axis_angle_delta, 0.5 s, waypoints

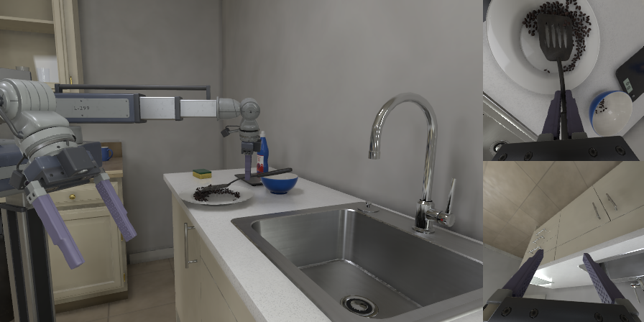R 606 -171 130, 57 0 -82, 0 100 0, 80. L 547 502 96, -12 25 -96, -23 93 27, 9. Camera 938 -457 308, -39 91 -15, 92 40 0

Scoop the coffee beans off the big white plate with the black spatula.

right position: 0.0 0.0 0.0
left position: 3.5 -4.9 0.1; rotation: -0.03 0.18 -0.98 18.9; gripper: 0.0
